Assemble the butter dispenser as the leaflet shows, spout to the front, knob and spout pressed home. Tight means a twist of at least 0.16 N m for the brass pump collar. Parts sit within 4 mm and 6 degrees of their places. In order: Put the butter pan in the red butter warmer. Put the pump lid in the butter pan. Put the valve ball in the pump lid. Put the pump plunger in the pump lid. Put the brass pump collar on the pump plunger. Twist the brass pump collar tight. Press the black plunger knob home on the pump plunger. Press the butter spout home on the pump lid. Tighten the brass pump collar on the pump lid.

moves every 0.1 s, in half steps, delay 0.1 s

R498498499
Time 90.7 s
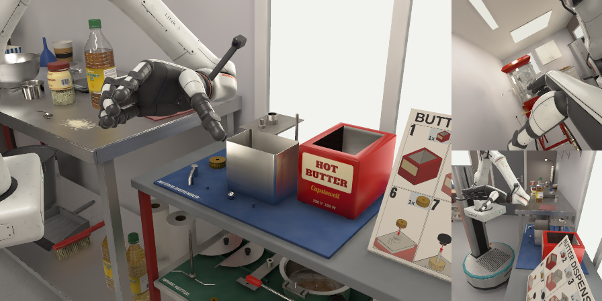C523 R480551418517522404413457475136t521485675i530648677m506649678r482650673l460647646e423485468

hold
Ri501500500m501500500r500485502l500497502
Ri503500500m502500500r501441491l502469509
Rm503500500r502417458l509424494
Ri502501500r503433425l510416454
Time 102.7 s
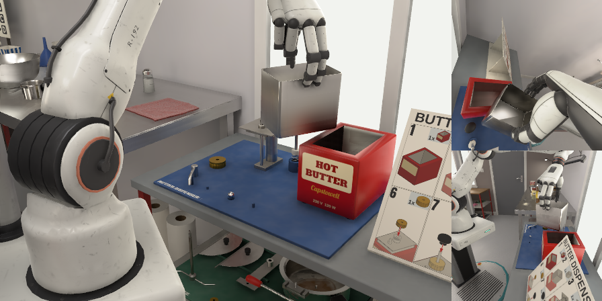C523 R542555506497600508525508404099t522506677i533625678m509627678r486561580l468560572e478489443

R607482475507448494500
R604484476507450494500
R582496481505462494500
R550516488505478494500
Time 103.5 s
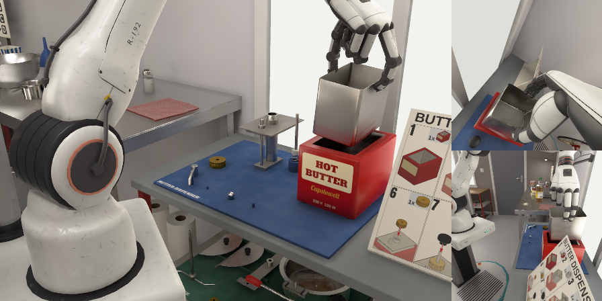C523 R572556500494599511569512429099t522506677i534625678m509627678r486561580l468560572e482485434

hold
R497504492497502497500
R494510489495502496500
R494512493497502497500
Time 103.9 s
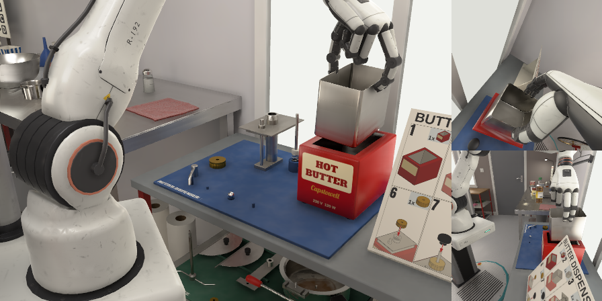C523 R572557499496599509569509428099t522506677i534625678m509627678r486561580l468560572e482485434

R498510495
R500508491
R500504487
R499500484500500500500
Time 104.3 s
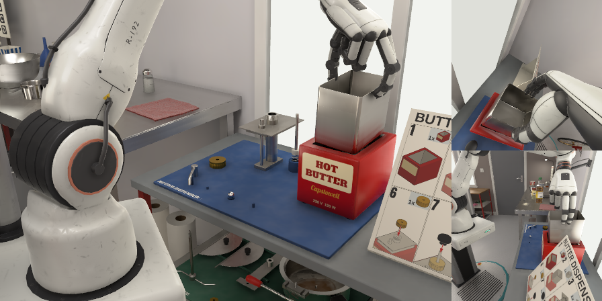C523 R572560498497600508569508428099t522506677i534625678m509627678r486561580l468560572e481485434

R499500484
R500504487
R500508491
R501504494498500499500
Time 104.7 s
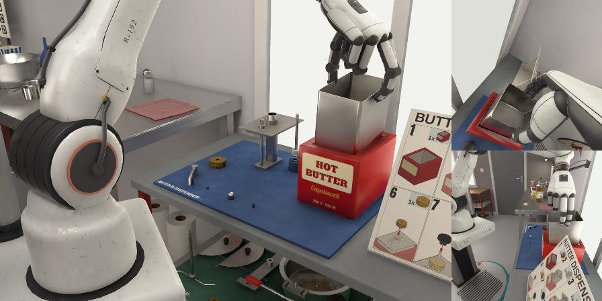C523 R572562496496600509569509428099t521505677i534624678m509626678r486561580l468560572e481484433

hold
hold
R501506498496500498500
R498516504495500497500
R496522514488502497500
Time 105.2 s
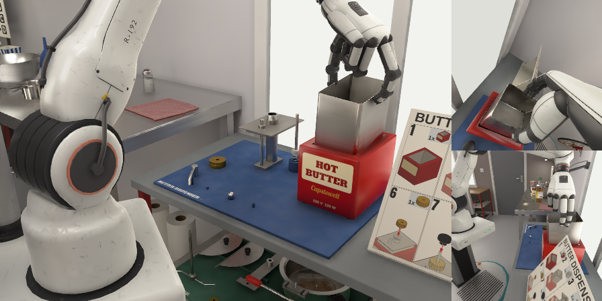C523 R572563496496600509569509428099t521505677i534624678m509626678r486561580l468560572e481484433

R495522520483502494500
R496534518485500495500
R495544511491500496500
R497550503496500498500
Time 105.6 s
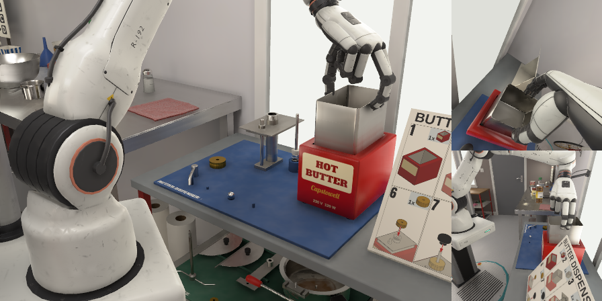C523 R571570500499600499569500427099t521505677i534624678m509626678r486561580l468560572e483489440

R498552499
R499552497t502528499i500488500m499487498
R499550497
R497540497
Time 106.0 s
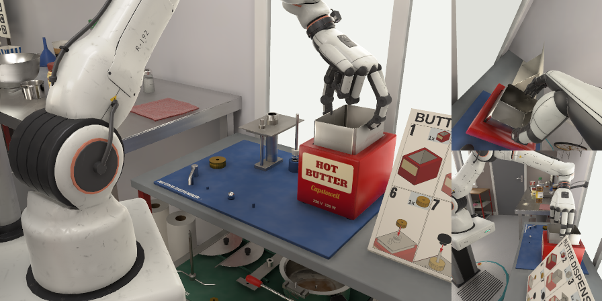C523 R571580501499600497569499427099t521505677i534624678m509626678r486561580l468560572e485492443

R499526497
R499518497
R499514497
R499506497
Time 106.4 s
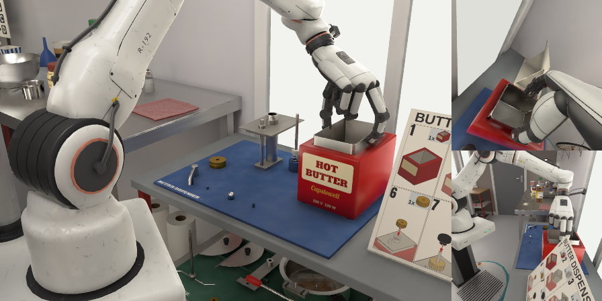C523 R571590501499600497569499428099t522505677i534624678m509626678r486561580l468560572e486494444

R497500497
hold
hold
R499502497t501521500i499491500m500490499
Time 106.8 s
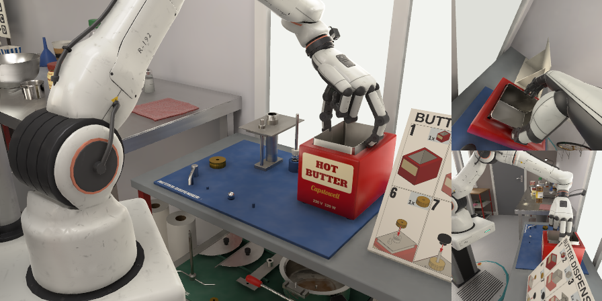C523 R571591501499600498569499428099t522505677i534624678m509626678r486561580l468560572e486494444

Rt500507500i500497500m500497500
Rt500499500i500501500m500501500
Rt500499500i500501500m500501500
Rt500499500i500502500m500502500
Rt500498500i500502500m500502500
Rt500495500i500507500m500506500r500499502l500499502
Rt500488500i500512500m500512500r500500505l501496504
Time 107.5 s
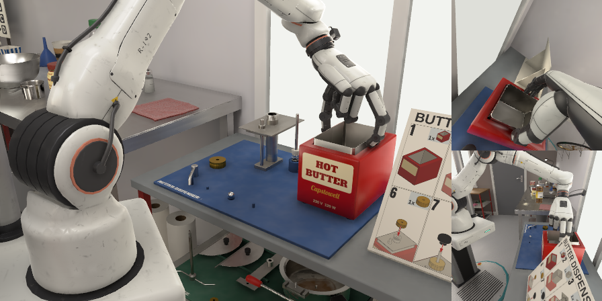C523 R571591501499600498569499427104t521503676i534627678m509629678r486561580l468560572e486494444

Rt500488500m500513500r500498505l501499506
Rt500494500m500510500r500497509l501498508
Rt500501500r500498507l501499506
Ri500499500m499500500r500499507l501498506
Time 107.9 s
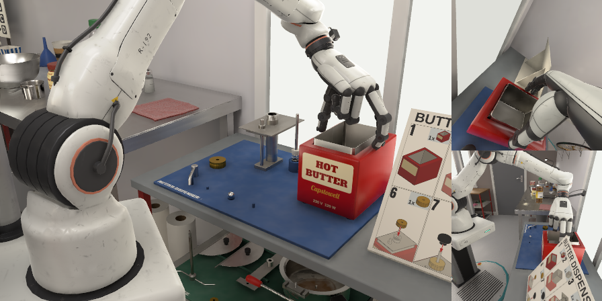C523 R571591501499600497569499427129t521490676i534639678m509642678r486558587l469557579e486494444

Rt500509502i499496501m500494501r500500502l501500502
Rt500517503i499492501m500490500r500501497l501501497
Rt500519503i499491501m500489500r500500496
R499498497t501518502i500493501m500488500r500500496l501501496
